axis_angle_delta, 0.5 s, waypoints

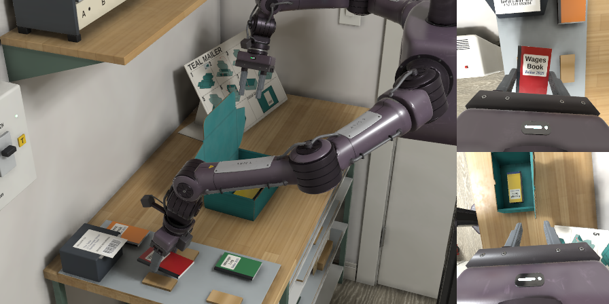R 587 -202 232, 5 43 -90, 99 -12 0, 45. L 618 426 79, 34 -8 -94, -24 -97 0, 67. Base. Camera 47 1624 1199, 27 -81 -53, -95 -31 -1

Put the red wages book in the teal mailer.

right position: 0.0 0.0 0.0
left position: -5.6 -12.4 3.1; rotation: -0.01 0.02 -1.00 32.4; gripper: 5.8
base: 0.0 0.0 0.0
